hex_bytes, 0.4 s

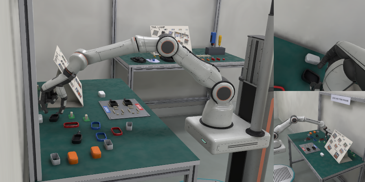R -385 612 1520, 1 100 1, -100 1 3, 30, tips 22 31 176, 22 103 178, 9 62 105, -14 57 94, -31 55 85. Base. Camera 1459, 1 31 95, 100 -4 0

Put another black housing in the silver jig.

8427DA8C18047FE7E3C76800800800800800800800800800800800800800800800800800800
